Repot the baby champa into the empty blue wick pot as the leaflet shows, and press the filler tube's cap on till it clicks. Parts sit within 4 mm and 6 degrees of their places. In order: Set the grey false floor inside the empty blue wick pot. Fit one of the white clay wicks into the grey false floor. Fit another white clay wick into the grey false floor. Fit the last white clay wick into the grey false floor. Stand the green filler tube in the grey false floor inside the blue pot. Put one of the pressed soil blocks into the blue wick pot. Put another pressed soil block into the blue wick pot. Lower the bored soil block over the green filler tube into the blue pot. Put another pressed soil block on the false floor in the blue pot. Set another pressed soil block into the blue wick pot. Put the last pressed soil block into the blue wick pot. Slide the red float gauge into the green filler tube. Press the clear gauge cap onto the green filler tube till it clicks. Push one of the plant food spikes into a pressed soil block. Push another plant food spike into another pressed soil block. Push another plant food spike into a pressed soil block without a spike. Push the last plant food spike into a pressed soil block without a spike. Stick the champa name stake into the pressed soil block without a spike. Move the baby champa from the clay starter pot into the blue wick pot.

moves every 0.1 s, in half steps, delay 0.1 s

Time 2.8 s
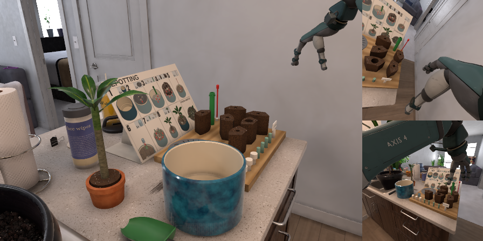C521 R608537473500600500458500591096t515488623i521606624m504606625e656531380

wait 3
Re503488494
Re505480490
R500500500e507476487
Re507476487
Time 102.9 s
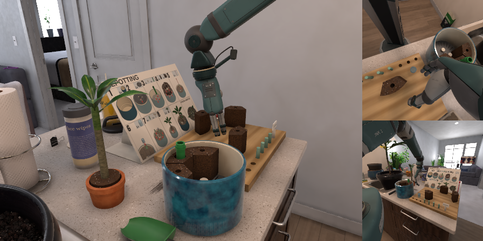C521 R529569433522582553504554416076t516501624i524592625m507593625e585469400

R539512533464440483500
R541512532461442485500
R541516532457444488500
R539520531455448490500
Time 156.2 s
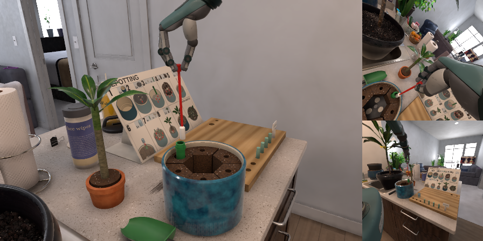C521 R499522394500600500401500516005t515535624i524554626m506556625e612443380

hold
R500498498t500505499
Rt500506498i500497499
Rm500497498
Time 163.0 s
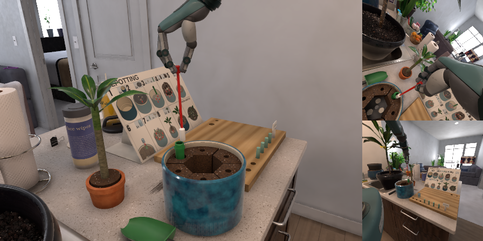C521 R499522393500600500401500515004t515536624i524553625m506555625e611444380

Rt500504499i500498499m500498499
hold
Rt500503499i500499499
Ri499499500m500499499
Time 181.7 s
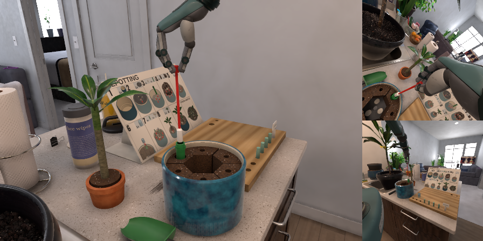C521 R498522394500600500401500516004t515536624i524554625m506556625e611444380

Rt500502499
Rm500498499
Ri499499500
Rt500503499
Rt500505498i499498499
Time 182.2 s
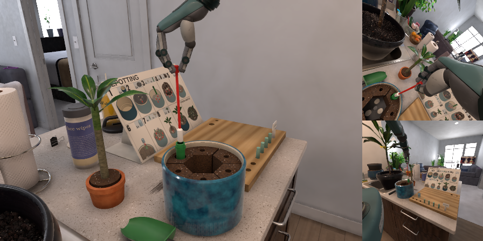C521 R498522394500600500401500516005t515535624i524554625m506555625e611444380

Rt500505499
Rt500505499i500497499m500497499
Rt501508498i499496499m500496498
Rt501507498
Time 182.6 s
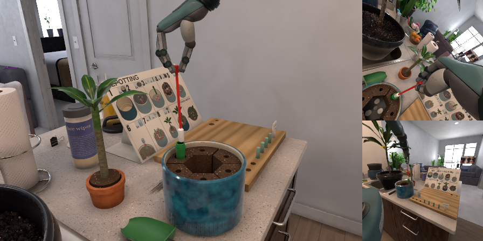C521 R498522394500600500401500516004t515536624i524554625m506556625e611444380

R498500500t500506499m500497499
R496500502t500504499i499497499
R496500504i500498499m500498499
Rt500503499
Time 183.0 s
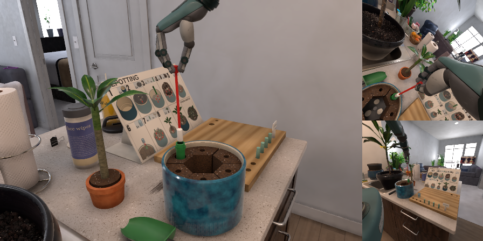C521 R497522394500600500401500516004t515536625i524554626m506555625e610444380

Rt500502499m500499499
Ri499499500m500499500
hold
R502500500t501505498i499498499m500498499
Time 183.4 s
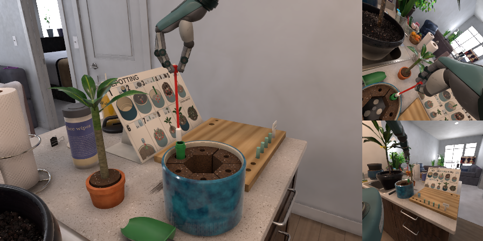C521 R497522394500600500401500516005t515535624i524554625m506556625e610444380

R506500497t501505499
R508498497i500497499m500497499
R506498499t500507499i499496499m500496499
Rt500508498
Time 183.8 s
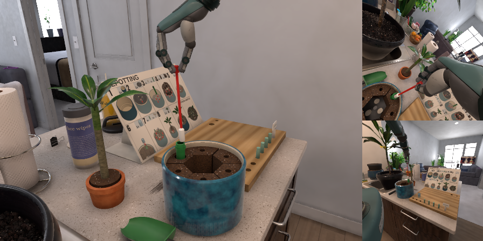C521 R498522394500600500401500516004t515536624i524554625m506556625e611444380

Rt500506498
Rt500504499i500497499m500497499
Rt500502499i500498499m500498499
hold
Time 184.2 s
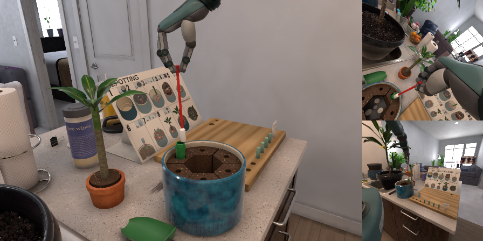C521 R498522394500600500401500516004t515536624i524554626m506555626e611444380

Rt500502499
Rm500499499
hold
Rt500505499m500498499
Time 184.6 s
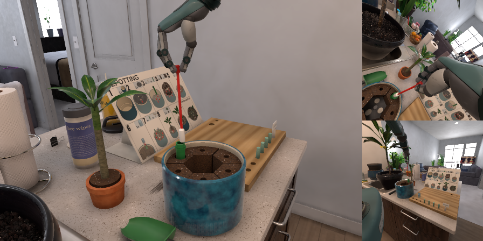C521 R498522394500600500401500516005t515535624i524553625m506555625e611444380

Rt501506499i499498500m500497499
Rt501507498i499497499
hold
Rt500504499i499497499
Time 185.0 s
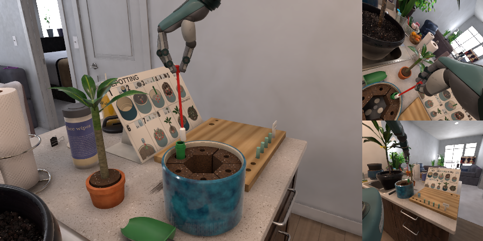C521 R498522394500600500401500516004t515536624i524554626m506555625e611444380

Rt500503499i499498499m500498499
hold
Rt500502499
hold
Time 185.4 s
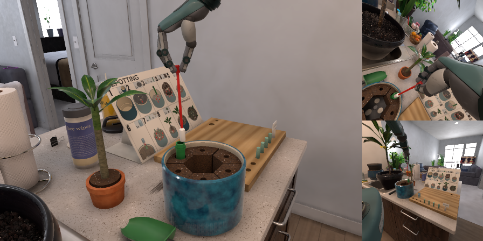C521 R498522394500600500401500516005t515535624i524554625m506555625e611444380

Rt500505499m500498499
Rt500508498i500497499m500497498
Rt501509498i499496499m500496498
Rt501507498
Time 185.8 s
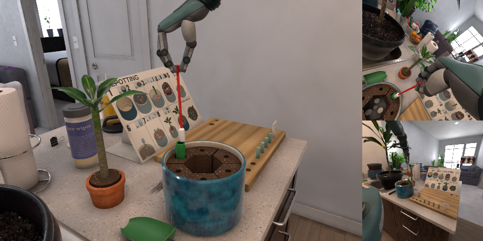C521 R498522394500600500401500516004t515536624i524554625m506555625e611444380

hold
Rt500505499i499497499m500497499
Rt500504499i500498499
Rt500503499m500498499
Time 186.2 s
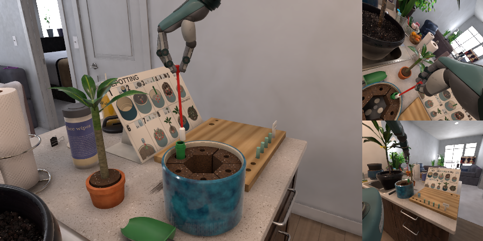C521 R498522394500600500401500516004t515536624i524554626m507555625e611444380

Rt500503499
Ri499499500
hold
hold
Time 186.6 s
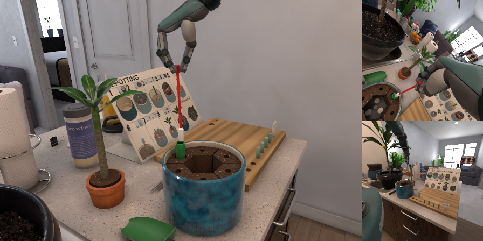C521 R498522394500600500401500516005t515535624i524554625m507555625e611444380

Ri500498499
hold
Rt500503500
hold
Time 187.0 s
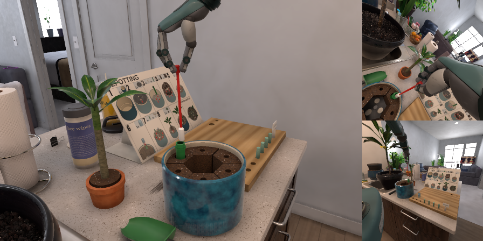C521 R498522394500600500401500516005t515535624i524554625m507555625e611444380

Rt500504499
Rt501503499
Rm500499500
Rt500502499
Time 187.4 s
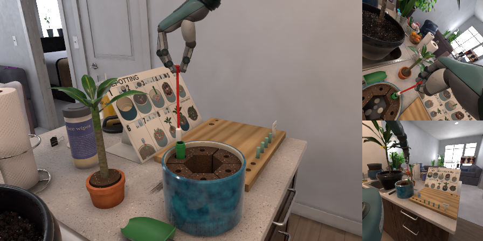C521 R498522394500600500401500516005t515535625i524554625m507555625e611444380

Ri499499500
hold
hold
hold
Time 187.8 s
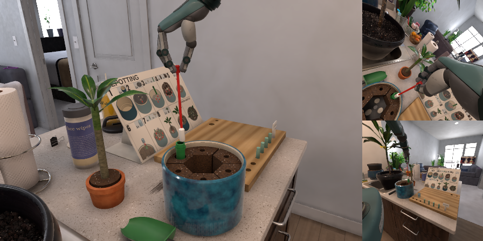C521 R498522394500600500401500516005t515535624i524554626m507556626e611444380

hold
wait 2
R496502496
R490504495
R492510497
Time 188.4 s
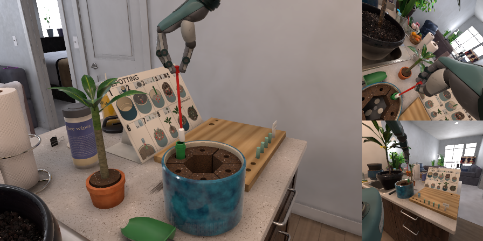C521 R498522393500600500401500516005t515535624i524554626m507556626e611444380

R498514498
R500510500
hold
hold
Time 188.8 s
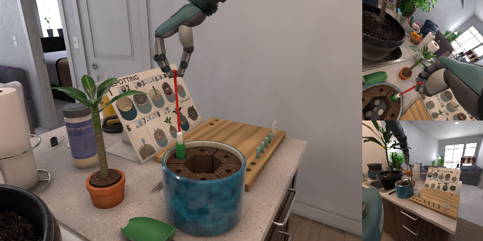C521 R497525393500600500401500515005t515535624i524554626m507556626e609445380

hold
R502516500
R504538500500500502500
R504556502
R504564502500502502500
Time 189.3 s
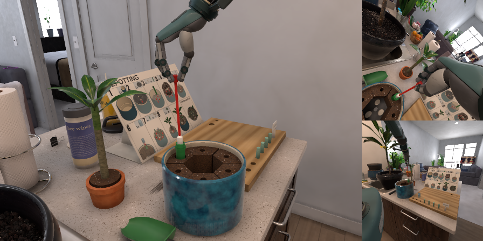C521 R497529393499600500401499515005t515535624i524554626m507556626e608445380

R504570502
R504570502500502502500
R504570502498502504500
R504570502
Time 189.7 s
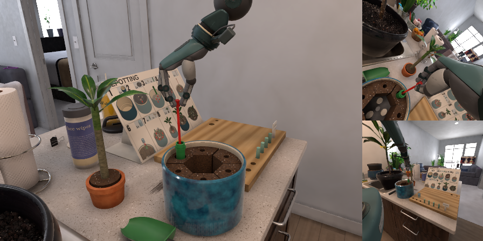C521 R498544393498600500401498516005t515535624i524554626m507556626e604448381

R506570501500502502500
R504564502
R504548500
R502532500500500502500
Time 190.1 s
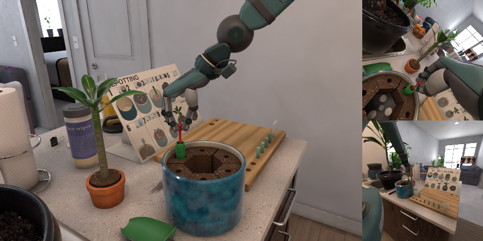C521 R499559394496600499402497518005t515535624i524554626m507556626e598452382

R502516500
hold
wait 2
Rt500501500i500499500
Rt500499500i500499500m500499500
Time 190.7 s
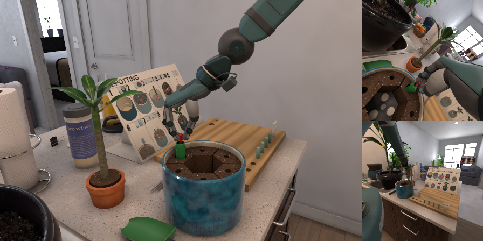C521 R499563394496600499402496518005t515535624i524554626m507556626e596454382

Rt500498500i500502500m500502500
Rt500496500i500505500m500505500
Rt500491500i500512500m500512500
Rt500494500i500512500m500510500
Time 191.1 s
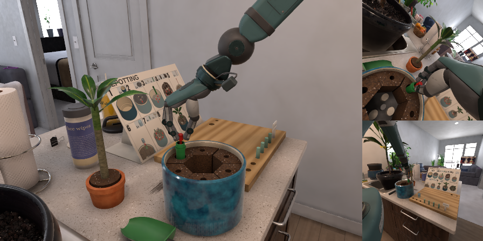C521 R499563394496600499402496518010t515532625i524556626m507558626e596454382

Rt500497500i500507500m500505500
hold
hold
Rt500501500
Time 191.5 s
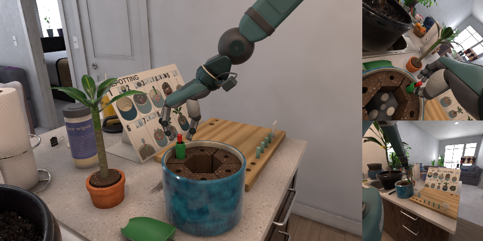C521 R499563394496600499402496518025t515527625i524567626m507566626e596454382

hold
hold
hold
hold
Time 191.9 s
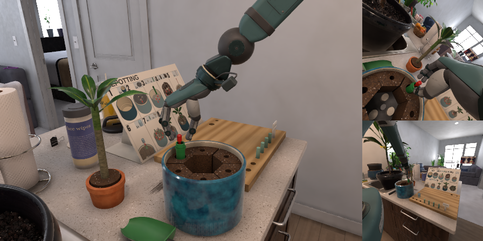C521 R499563394496600499402496518025t515527625i524567626m507566626e596454382

hold
hold
hold
hold
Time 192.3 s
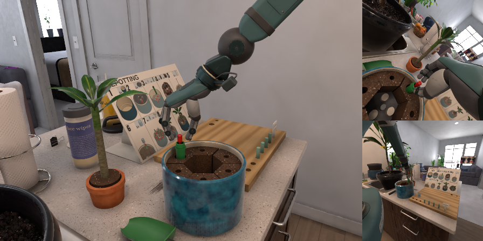C521 R499563394496600499402496518024t515527625i524567626m507566626e596454382

hold
R500480500t500495500i500505500m500505500
R507464505500502500500t500485500i500514500m500515500
R531478531500508498500
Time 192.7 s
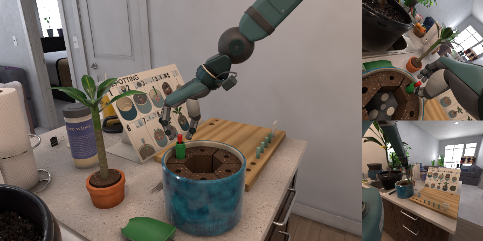C521 R499561394496600499402496518027t515526625i524568626m507567626e597453382

R556506559500512498500
R567528570500514498500
R573536570500516498500
R576540567500516496500
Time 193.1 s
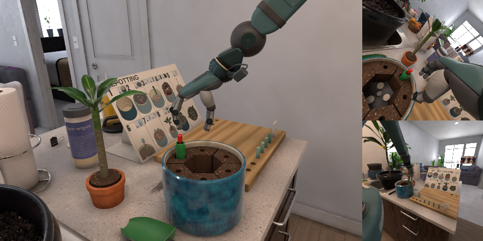C521 R509561404496600499403497525053t515513625i524580626m507581626e602449385

R578540565502516496500
R582542563502516496500
R581546557500516496500
R568562546500514498500
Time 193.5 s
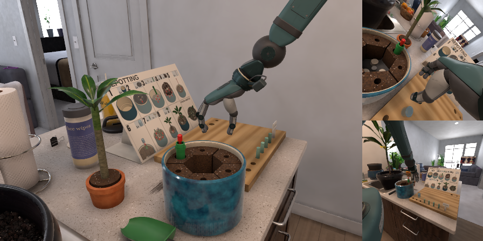C521 R526570417499600500407499537054t515513625i524580626m507581626e606448390

R549576534502510498500
R526570520
R511552509
R504528504
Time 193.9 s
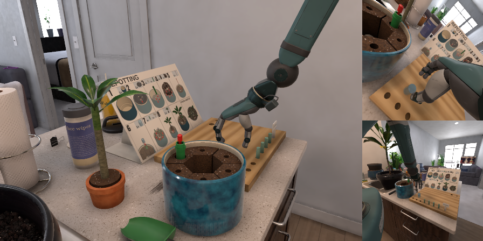C521 R537585424500600500410500544054t515513625i524580626m507581626e601454397

hold
R502500500
hold
R500502500t500506500i500494500m500495500
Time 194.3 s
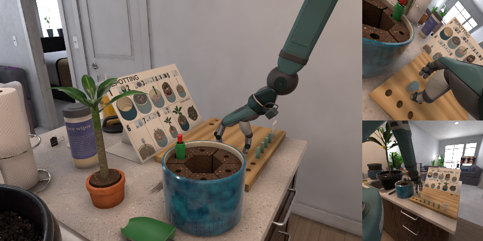C521 R538588424500600500410500544054t515513625i524580626m507581626e598456398

R498514500
R498528498t500506500i500494500m500494500
R498536498t500505500i500493500m500494500
R500532500t500504500i500493500m500494500
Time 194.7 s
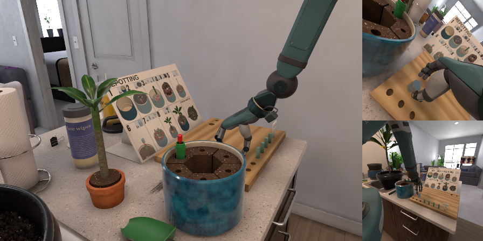C521 R538592424500600500410500544043t515518625i524575626m507576626e596458399

R500518500t500504500i500493500m500494500
Rt500505500i500493500m500494500
Rt500505500i500493500m500494500
Rt500505500i500492500m500494500
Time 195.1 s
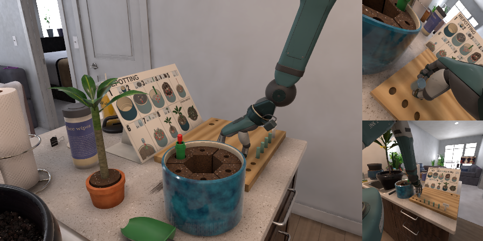C521 R537596424500600500410500544029t515523625i524566626m507568626e593461401

Rt500501500m500494500
Rt500503499i499496499m500499499
Rt501508498i499496498m499498498
Rt501513497i499495498m499497498
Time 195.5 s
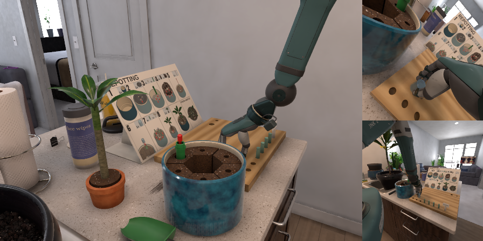C521 R537596424500600500410500544024t515523625i524560626m507563626e593461401

Rt501514497i499494498m500496499
hold
R500498500m500495498
R500482500
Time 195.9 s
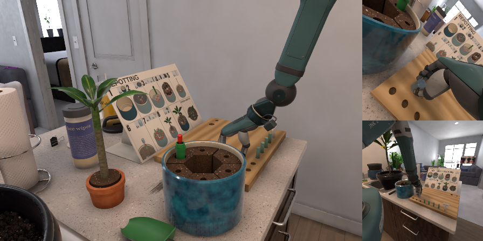C521 R537596424500600500410500544022t514526624i524561626m507564626e593461401

R498462498500500500500
R491436495500498500500
R483418489500496500500
R470414481500494500500
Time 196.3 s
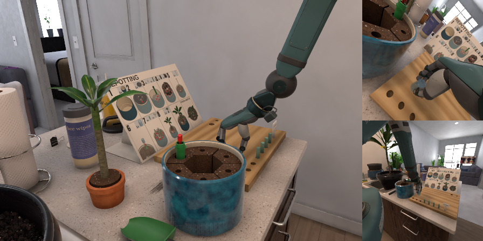C521 R536588423500600500410500543021t514526624i524560626m507564625e598456398

R455416474500490500500
R445424467500488500500
R436432458500486500500
R431442450500486500500
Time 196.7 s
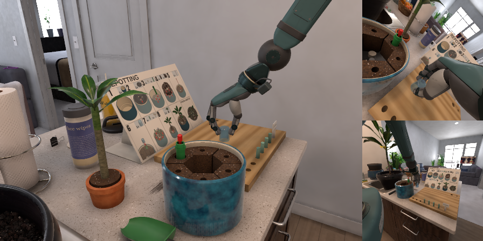C521 R528570418500600500407500537022t514526624i524560626m507564625e606448391

R429448446498486500500
R430454440500486500500
R432458436500484500500
R436460434500484500500
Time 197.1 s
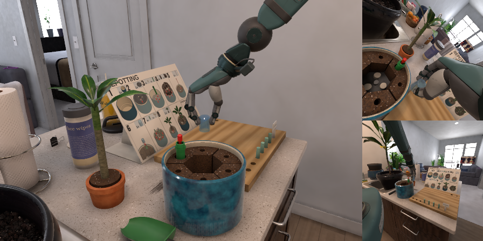C521 R512558407500600500404500526021t514526624i524560626m507564625e605448386

R442466437500486500500
R458486454500490502500
R478506474t503512497i498493498
R493510487
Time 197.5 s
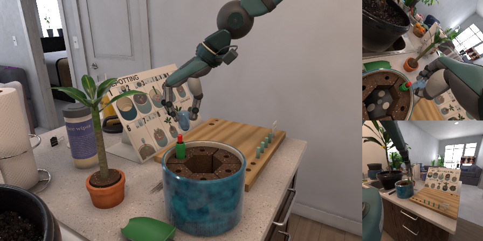C521 R500552395500600501401500516021t514526624i524560626m507564625e601450382

R497504494500500500500
R500500498500500500500
hold
R500502500t501515496i499491497m500494498
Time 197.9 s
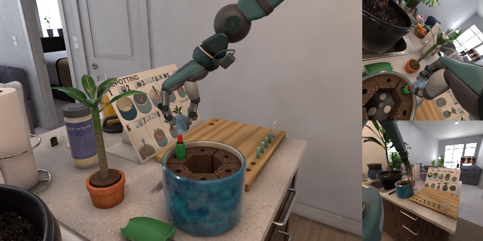C521 R499553394500600500401500516022t516526624i524561626m506564625e600451381

R498510500t502524492i498486495m499489496
R498518500t503531488i497483493m499486494
R498526500
R500530500t503531488i496483493m499485493
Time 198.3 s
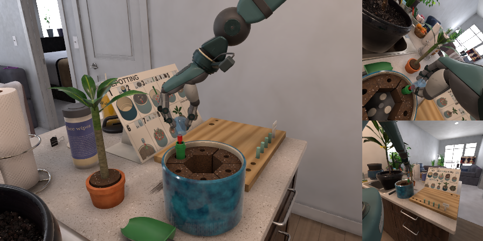C521 R498555394500600500401500516020t516528624i524560626m506564625e599451382

R500524500
R500518500
R500514500
R502512500
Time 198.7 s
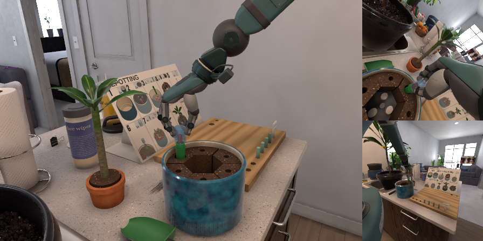C521 R498560394500600500401500516019t515528624i523560626m505563625e596453382

R502512500
hold
hold
hold
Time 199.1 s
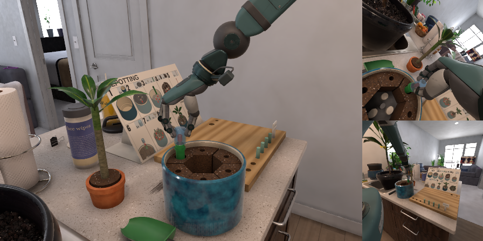C521 R498561393499600500401499516019t515528624i523560625m505563625e596454382

R502498502
R500486502
R500476502t502531488m501485494
R502468502
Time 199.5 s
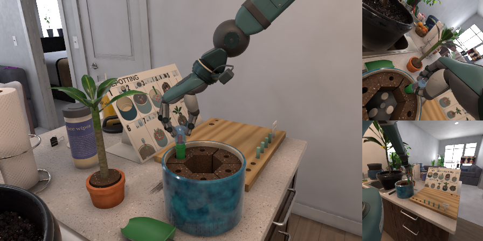C521 R498560393500600500401500516019t515528624i523560625m505563625e596453382

R502466500
R500470500
R498484500
hold
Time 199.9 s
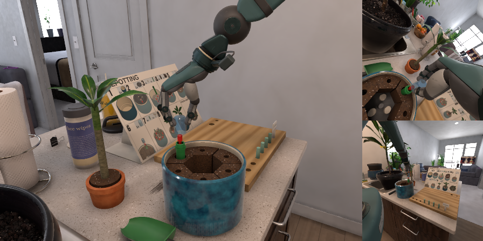C521 R498553394500600500401500516019t513528624i523559625m507564625e600451381

hold
hold
R502508496
R501518492500498500500
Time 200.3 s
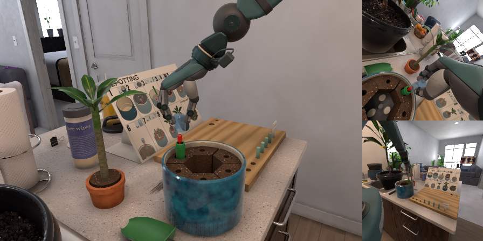C521 R498553393500600500401500516019t513528624i523559625m507564626e600451381

R501526494t506531489i498484494m499484493
R500530498
R500526500
R500520500
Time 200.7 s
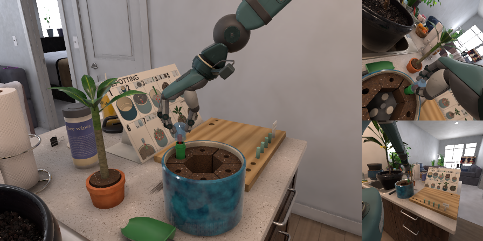C521 R498558392500600500401500515019t514528624i524559626m507564625e597452381

R502516500
R502514500
R500508500
hold
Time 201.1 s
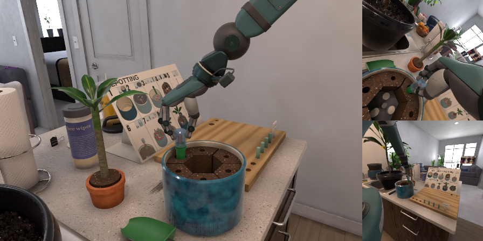C521 R498562392500600500401500515019t514528624i524559626m507564625e596454382

hold
R500504502
R500510502
R500512500
